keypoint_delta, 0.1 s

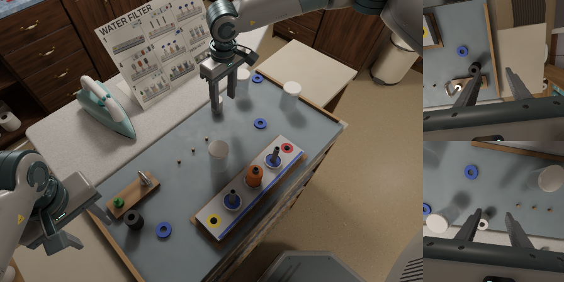R 16 606 551, 1 100 -1, -71 0 -70, 58. L -273 561 148, 0 100 0, -71 0 -70, 58. Base. Camera 738, -3 83 55, 100 3 0

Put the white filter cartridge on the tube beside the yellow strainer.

R484519551498500502498500502 L500500500500500499500500499 B500500500
